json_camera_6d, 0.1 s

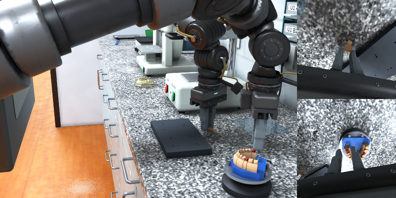R 240 92 749, 0 95 32, -18 31 -93, 23. L 176 79 1020, 1 94 33, -76 22 -61, 16. Camera 429, 0 -95 -32
{"right": {"position": [0.240, 0.092, 0.749], "rotation": [0.983, 0.059, -0.174, -0.184, 0.312, -0.932], "gripper": 0.023}, "left": {"position": [0.176, 0.079, 1.020], "rotation": [0.645, 0.247, -0.723, -0.764, 0.216, -0.608], "gripper": 0.016}}

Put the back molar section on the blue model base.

{"right": {"position": [0.240, 0.082, 0.745], "rotation": [0.983, 0.060, -0.174, -0.184, 0.311, -0.932], "gripper": 0.023}, "left": {"position": [0.176, 0.061, 1.013], "rotation": [0.645, 0.248, -0.723, -0.764, 0.217, -0.608], "gripper": 0.000}}
